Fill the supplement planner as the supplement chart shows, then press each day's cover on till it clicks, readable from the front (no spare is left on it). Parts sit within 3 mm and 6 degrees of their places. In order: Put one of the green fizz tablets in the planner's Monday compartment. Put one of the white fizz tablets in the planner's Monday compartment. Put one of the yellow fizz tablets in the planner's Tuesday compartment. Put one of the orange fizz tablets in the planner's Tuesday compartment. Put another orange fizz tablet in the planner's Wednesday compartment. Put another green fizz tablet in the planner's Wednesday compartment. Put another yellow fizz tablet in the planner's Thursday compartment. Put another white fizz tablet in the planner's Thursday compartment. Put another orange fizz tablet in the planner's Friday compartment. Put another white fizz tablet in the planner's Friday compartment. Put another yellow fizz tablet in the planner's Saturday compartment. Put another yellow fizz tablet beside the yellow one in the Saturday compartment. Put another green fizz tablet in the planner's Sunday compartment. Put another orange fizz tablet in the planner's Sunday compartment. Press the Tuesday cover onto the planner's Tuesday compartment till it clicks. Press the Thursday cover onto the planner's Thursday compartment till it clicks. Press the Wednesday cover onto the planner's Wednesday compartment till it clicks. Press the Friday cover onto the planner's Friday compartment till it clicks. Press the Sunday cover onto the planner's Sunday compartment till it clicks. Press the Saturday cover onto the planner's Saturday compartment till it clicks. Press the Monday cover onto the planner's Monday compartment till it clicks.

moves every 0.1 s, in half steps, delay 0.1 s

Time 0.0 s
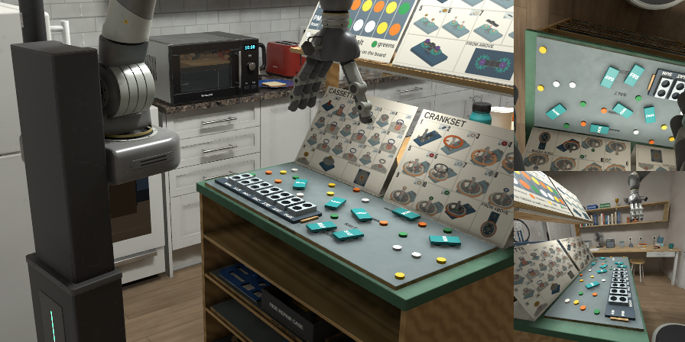C518 R539575598500600500432500573152t500408676i530590678m500590678r470590678e446474593

hold
Ri500503499r500503499
Ri500513494r500513494
Ri500520490r500520490
Ri500527483r500527483
Ri500521485r500521485
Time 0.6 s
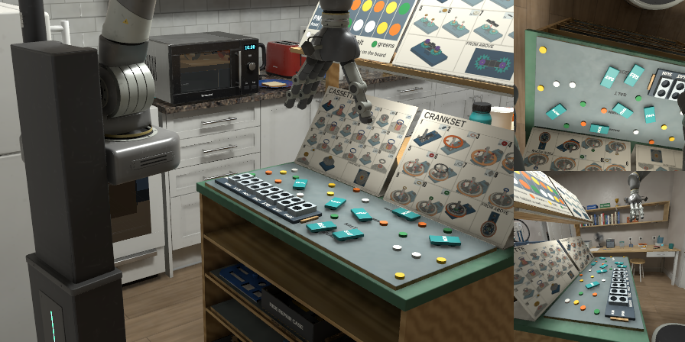C518 R539575598500600500432500573152t500408676i530606671m500590678r470606671e446474593

Ri500513490r500513490
Ri500507494r500507494
hold
Rt500501500i500501499m500499500r500501499
R499506512t500509500m500491500
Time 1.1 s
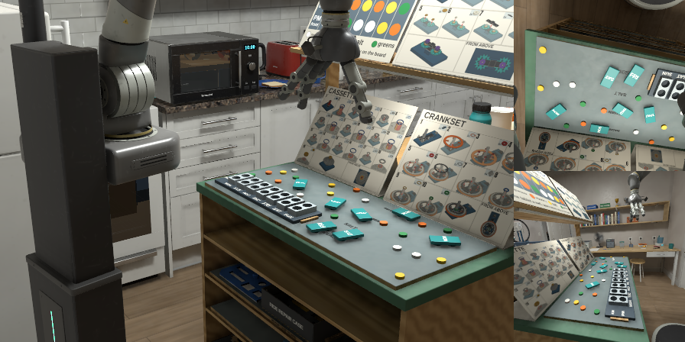C518 R539575598500600500432500573152t500407676i530624657m500590678r470624657e446474593

R497516528500498500500t500512500m500488500
R497532557502496500500t500511499m500489499
R496546585501496502500t500509499m500490499
R494556603501496502500t500507500m500489500
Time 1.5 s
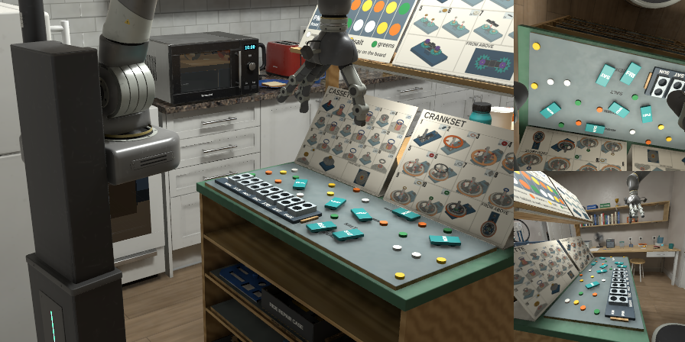C518 R539579605500600501431499572136t500419676i530625657m500578678r470625657e448474594

R492560609502494500500t500507500m500488500
R492560609504494501500t500507500m500488500
R492558609504494501500t500507500m500488500
R495560608504494501500t500508500m500488500
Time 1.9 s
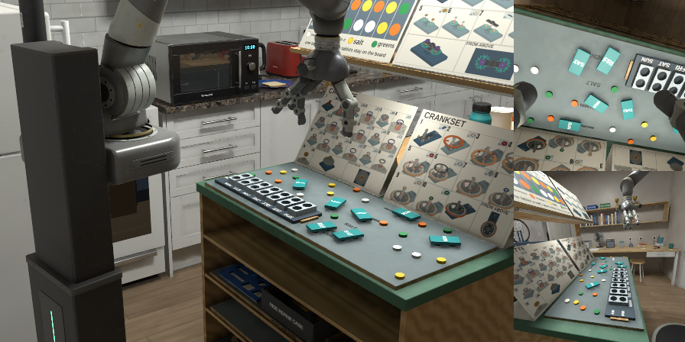C518 R537592629498600502428497570113t500427676i530625657m500563678r470625657e458477595

R493560607504496501500t500508499m500488500
R493558607504496501500t500509499m500488496
R494558610504494501500t500509500m500488491
R495560608502494500500t500510500m500487484e569544537
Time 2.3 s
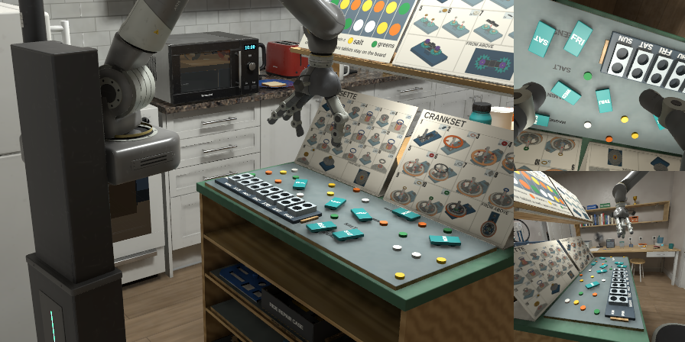C518 R535606653496600503426495567089t500436676i530625657m500548677r470625657e472484600

R495560608502494500500t500510500m500488486e565548544
R493560607504494501500t500510500m500489492
R492558609504494501500t500511493m500497497
R494558610504496501500t500512488m500496499
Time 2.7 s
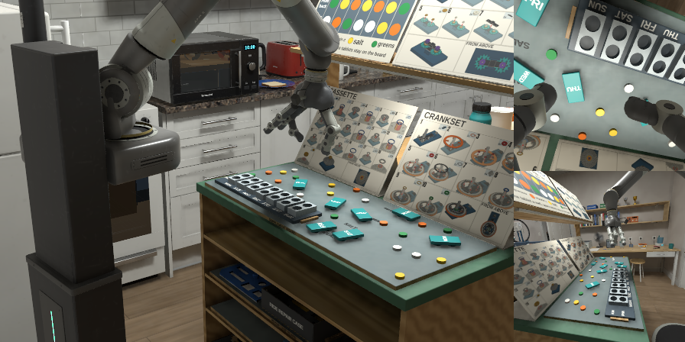C518 R534619677494600504423493564061t500447676i530625657m500532661r470625657e487495610

R495560608504496501500t500512485
R495560606504494501500t500512488
R495558606504494501500t500510493m500499500
R497548588t500504500m500499500
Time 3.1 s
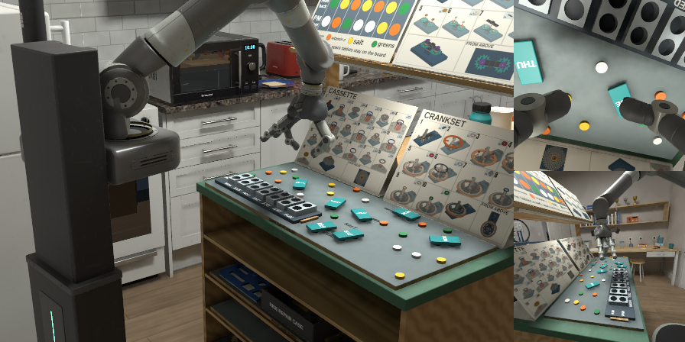C518 R532633701491599505421490560041t500464661i530625657m500528660r470625657e497509627

R498534561502496499500t500496505i500496504m500495499r500496504
R500516533t500494502i500499500m500500501r500499500
R502504511t500504498i500501499m500501500r500501499
Rt500508496i500500499m500499499r500500499
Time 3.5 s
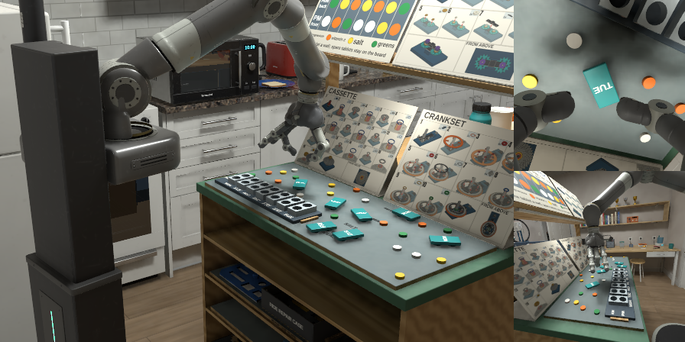C518 R531641716490599506419489558038t500465661i530622659m500525660r470622659e500518638

Rt500498499i500501499m500500499r500501499
Rt500502499i500501499m500501500r500501499
Rm500502501
R501502502
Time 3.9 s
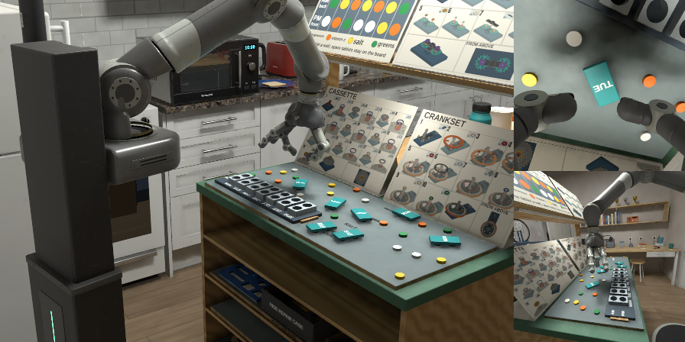C518 R531641716491599506419489558036t500467658i530624657m500526659r470624657e500518638

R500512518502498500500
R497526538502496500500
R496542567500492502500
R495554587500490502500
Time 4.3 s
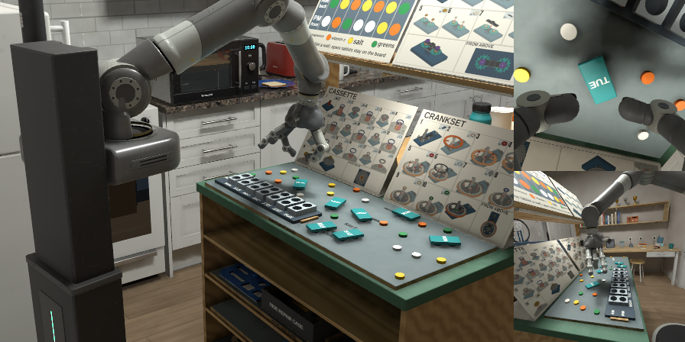C518 R531644720490599507419488557034t500470658i530624657m500528660r470624657e501522641

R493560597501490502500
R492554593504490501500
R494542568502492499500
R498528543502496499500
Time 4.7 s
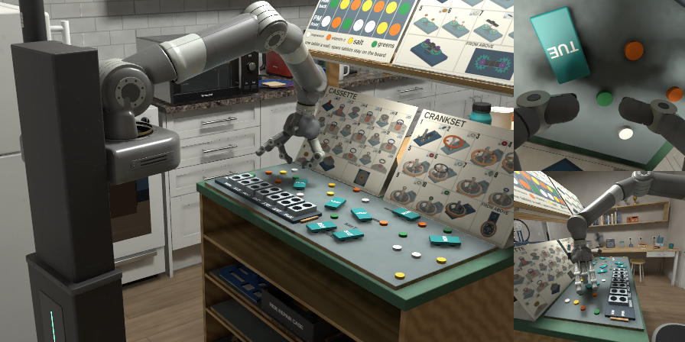C518 R530656740487599506415486550034t500470658i530624657m500528660r470624657e501540657

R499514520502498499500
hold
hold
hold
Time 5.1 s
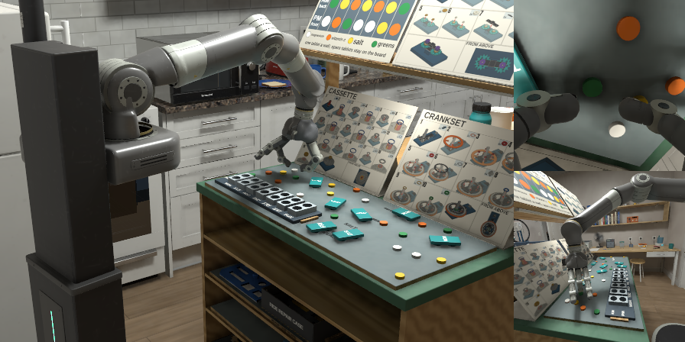C518 R529660746488599506413486548034t500470658i530624657m500528660r470624657e499546662

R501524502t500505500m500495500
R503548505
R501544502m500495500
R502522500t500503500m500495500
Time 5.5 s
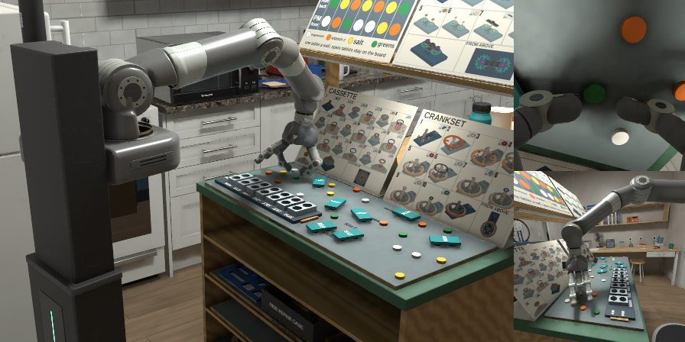C518 R530665747488599507413486548028t500473658i530624657m500524660r470624657e499550664

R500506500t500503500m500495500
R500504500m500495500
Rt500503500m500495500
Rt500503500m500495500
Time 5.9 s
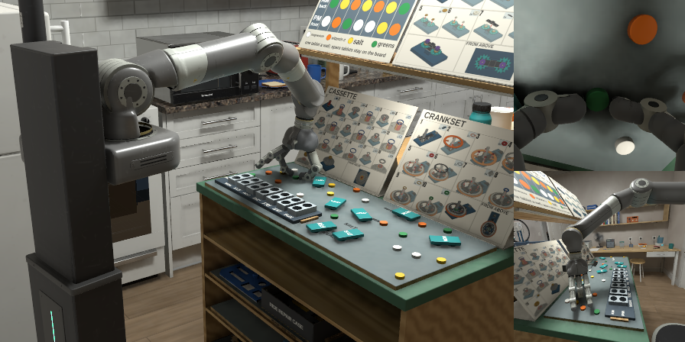C518 R530668747488599507413487548019t500476657i530624657m500519660r470624657e499552664

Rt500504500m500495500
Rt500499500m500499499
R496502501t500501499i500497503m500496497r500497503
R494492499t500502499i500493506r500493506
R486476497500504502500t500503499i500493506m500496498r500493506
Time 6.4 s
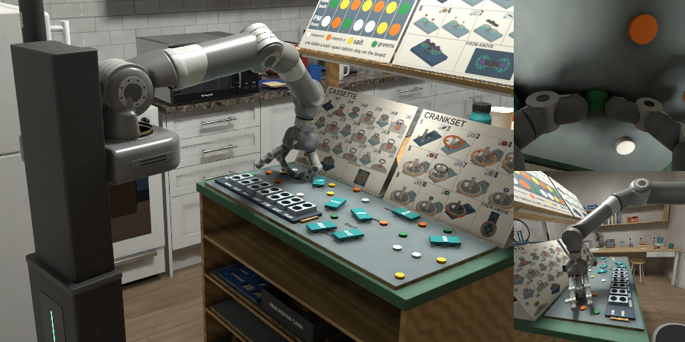C518 R530668747488599507413487548015t500477657i530624657m500515660r470624657e499552664

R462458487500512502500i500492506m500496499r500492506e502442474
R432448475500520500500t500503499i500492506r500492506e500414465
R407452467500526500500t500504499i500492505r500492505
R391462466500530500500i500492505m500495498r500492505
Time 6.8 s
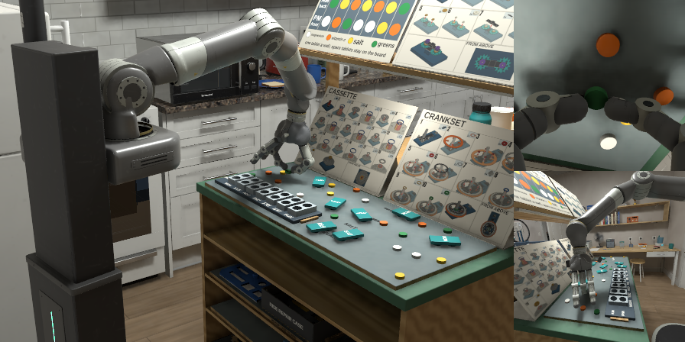C518 R521660744489599508418486556014t500478658i530614665m500515660r470614665e499540659

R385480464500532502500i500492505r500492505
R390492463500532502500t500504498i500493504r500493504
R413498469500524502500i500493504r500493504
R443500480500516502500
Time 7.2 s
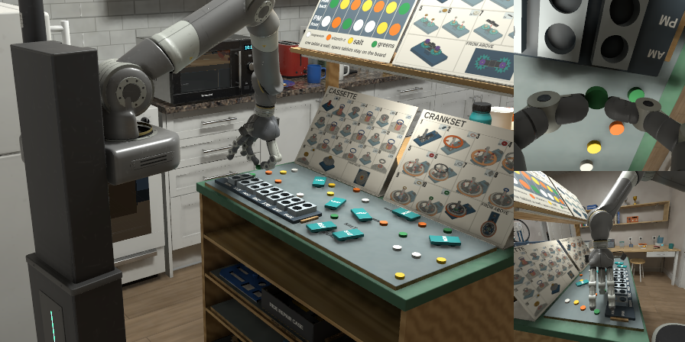C518 R497655736491599511434486574014t500478658i530605671m500515660r470605671e492520656

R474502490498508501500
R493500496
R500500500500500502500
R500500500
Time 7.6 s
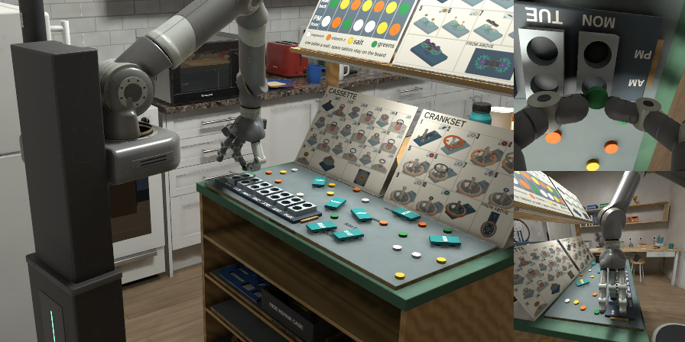C518 R489655733492599511440486579014t500478658i530600673m500515660r470600673e488516657

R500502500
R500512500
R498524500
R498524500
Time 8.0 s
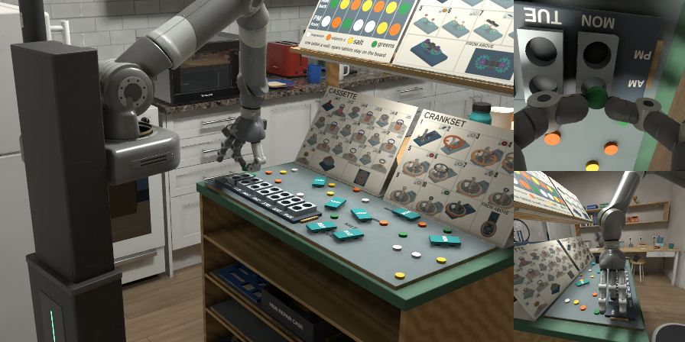C518 R489656733491599511440486579014t500478658i530600674m500515660r470600674e489517657

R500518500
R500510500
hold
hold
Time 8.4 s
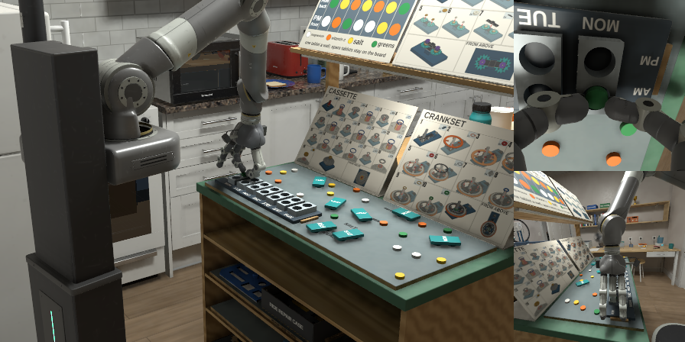C518 R489660733491599511440486579014t500478658i530600674m500515660r470600674e489519658

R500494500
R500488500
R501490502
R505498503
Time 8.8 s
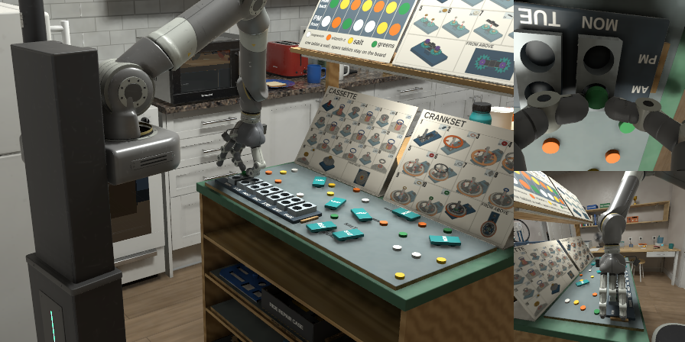C518 R489659733491599511440486579014t500478658i530600674m500515660r470600674e489518658

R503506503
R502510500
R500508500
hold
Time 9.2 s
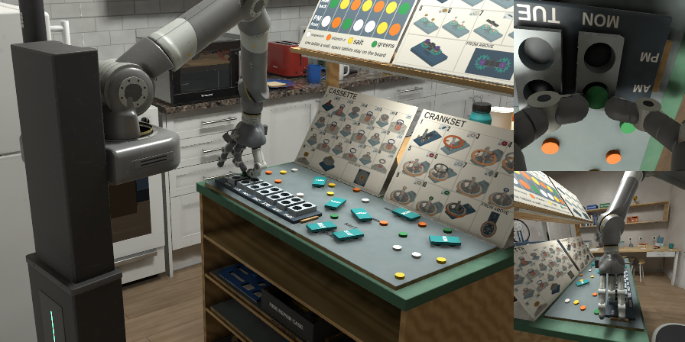C518 R490660734491599511440486579014t500478658i530600674m500515660r470600674e490519658

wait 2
R500498500t500502499m500498499
Rt500500501m500499500
R500496500t500498500m500502500
Rt500497500m500503500
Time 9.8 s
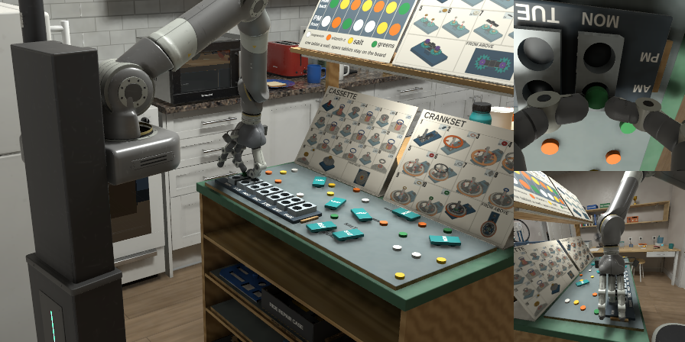C518 R490660734491599511440486579014t500478658i530600674m500515660r470600674e490520659

R502494500t500493500i500507496m500509500r500507496
R509490506500502500500t500493500i500515491m500511500r500515491
R529490523500510500500i500516490m500509500r500516490
R552494539500518500500i500514490r500514490
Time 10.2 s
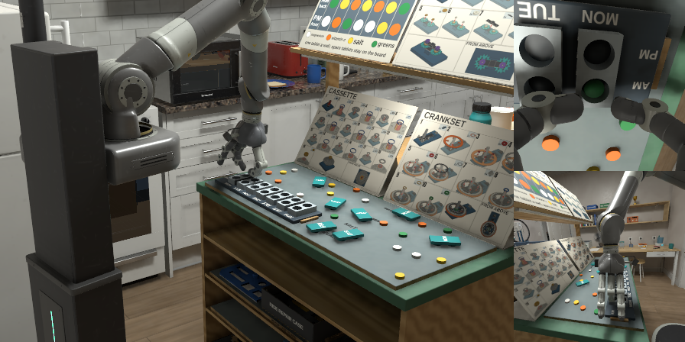C518 R491658734491599511440486579027t500473658i530607670m500523660r470607670e489519658

R571498554500522500500i500510492r500510492
R584500563500524500500i500507494r500507494
R589500567500526500500
R589502567500526500500i500502498r500502498
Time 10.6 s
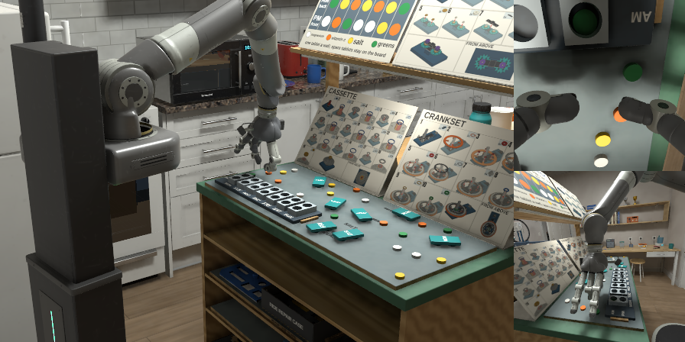C518 R505658746493599512454486588034t500470658i530622659m500527660r470622659e491527663

R582506563500526498500
R577510557500524498500i500501499r500501499
R561514547502518499500
R545522534502512499500
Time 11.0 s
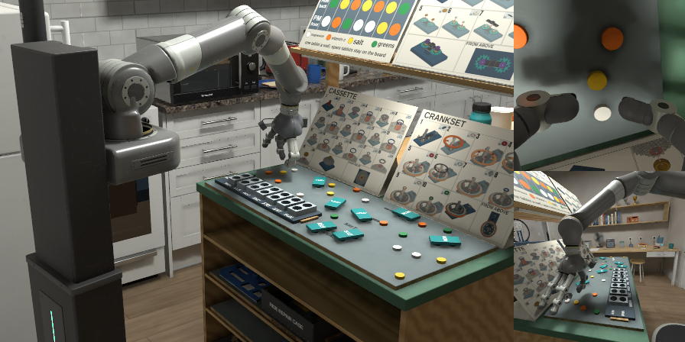C518 R524659760495599512472487595035t500470658i530624657m500527660r470624657e491544672

R526516519501508496500
R509506506
R500500502502500499500
hold
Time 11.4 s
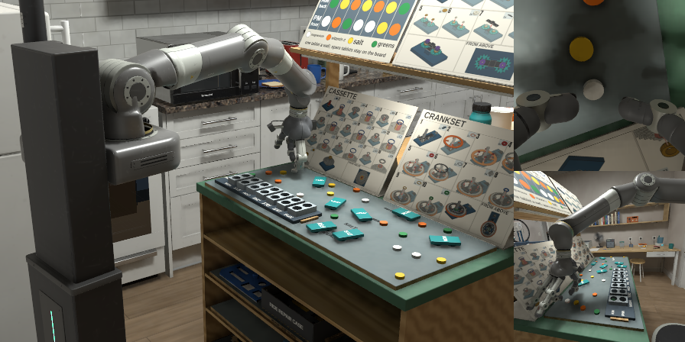C518 R530662765497599513478487597035t500470658i530624657m500527660r470624657e489554676

Rt500502500m500498500
R500510500t500506500m500495500
R500524498m500495500
R500528498m500495500
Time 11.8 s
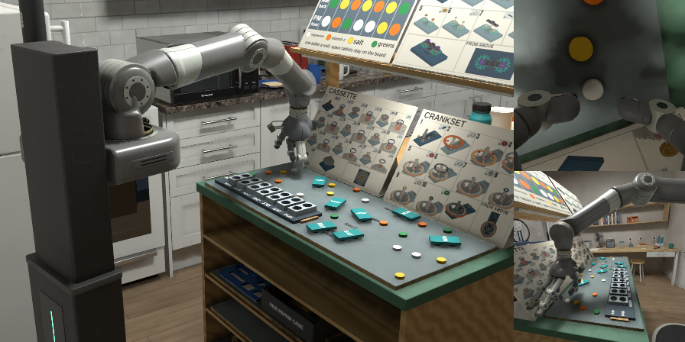C518 R530663765497599514478486597031t500472658i530624657m500526660r470624657e490554676

R500520500t500503500m500495500
R500510500t500503500m500495500
R500504500t500503499m500495500
Rt500504499m500495500
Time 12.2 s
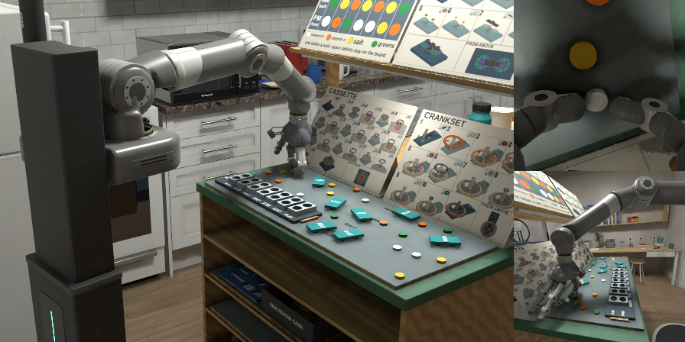C518 R530667764497599514478486597020t500476659i530624657m500519660r470624657e490557676

Rt500504500m500495500
Rt500504500m500499500
Rt500500499i500499501m500497498r500499501
R500500500t500502498i500495504m500495497r500495504
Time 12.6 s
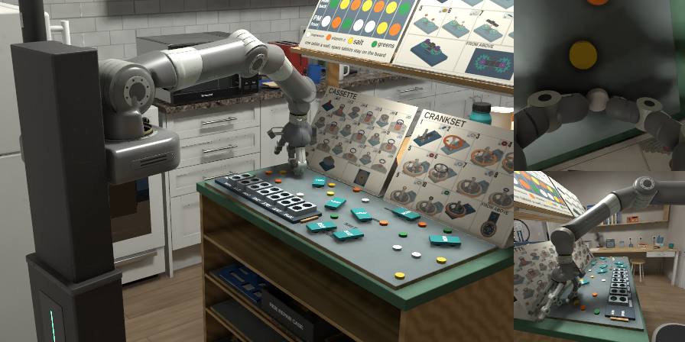C518 R530667764497599514478486596014t500479659i530624657m500516661r470624657e490557676

R498490500t500501498i500493506m500494497r500493506
R495472497t500503498i500492506m500494497r500492506
R478462482500504500500i500492506r500492506e509442481
R455464466500506500500i500492506m500495498r500492506e510416467
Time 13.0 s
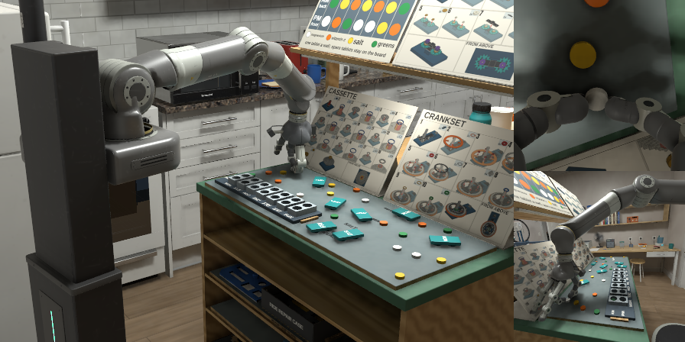C518 R530665764497599514478486596014t500478658i530618662m500515660r470618662e490554675

R441468455500508500500i500492505r500492505
R429482446498510500500i500492505r500492505
R422496440498510501500i500492505r500492505
R411500435500512502500
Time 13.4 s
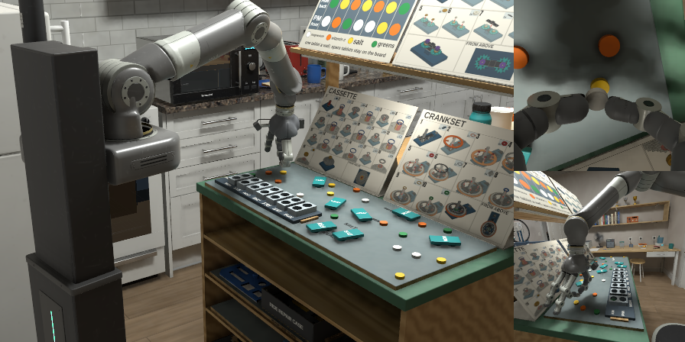C518 R517658755499599514484486598014t500478658i530608669m500515660r470608669e490534668

R401498425500514502500i500494503r500494503
R395498421498514501500
R395500423498512501500
R413502434498510501500
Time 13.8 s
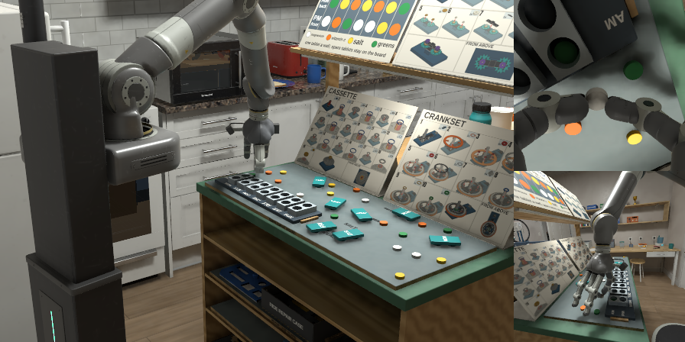C518 R496658739500599515494485599014t500478658i530600673m500515660r470600673e483517664

R439502453498508501500
R467504476
R488512491
R498512500
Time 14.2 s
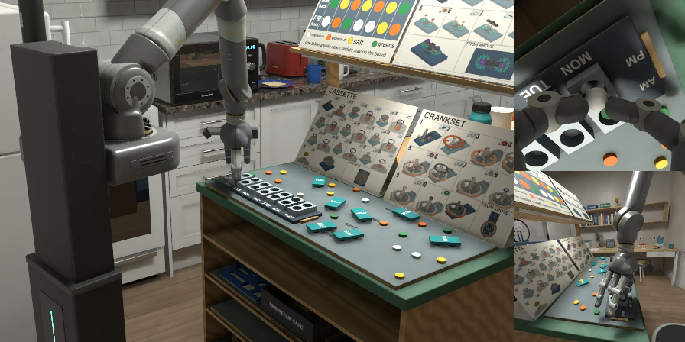C518 R482658728500599514500486599014t500478658i530600673m500515660r470600673e474508664

hold
hold
hold
Rt500502499m500498499
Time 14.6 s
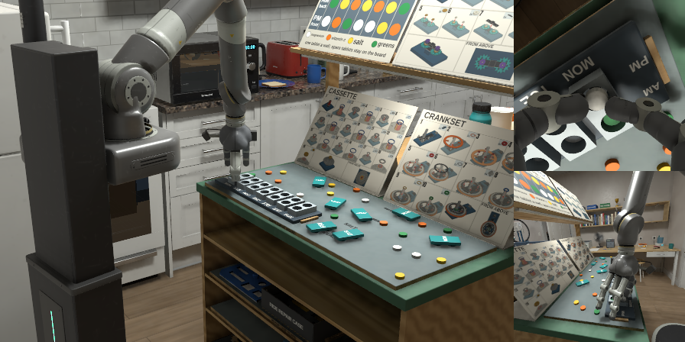C518 R482660728500599514500486599014t500478658i530600673m500515660r470600673e475509665

R502498500t500499500m500501500
Rt500498500m500502500
R500496500t500497500m500503500
R501492502500502500500t500491500i500510494m500511500r500510494
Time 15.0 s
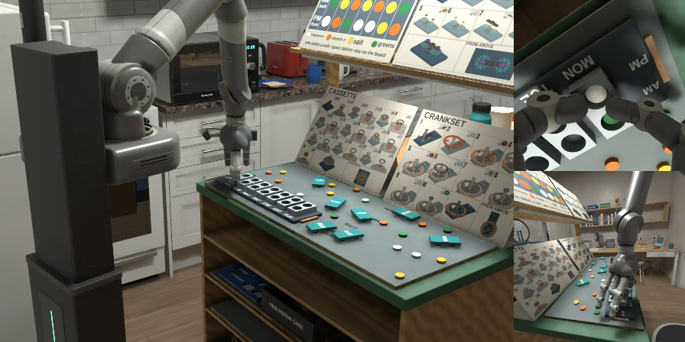C518 R482660728500599514500486599016t500477658i530600673m500516660r470600673e475509665

R508490508t500493500i500517490m500511500r500517490
R527492523500504500500i500518489r500518489
R550496539500508500500i500514490r500514490
R569498554500510500500i500508493r500508493
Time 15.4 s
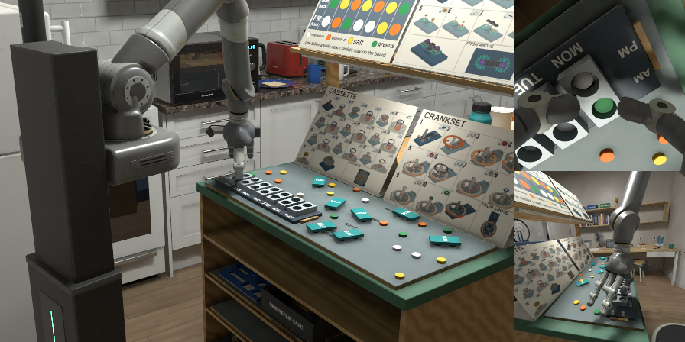C518 R486658732500599514503486599033t500470658i530617663m500527660r470617663e475509664

R582498563500510500500i500505496r500505496
R585500566500512500500i500503497r500503497e534556512
R585502568502512500500
R583506565502512499500i500501499r500501499
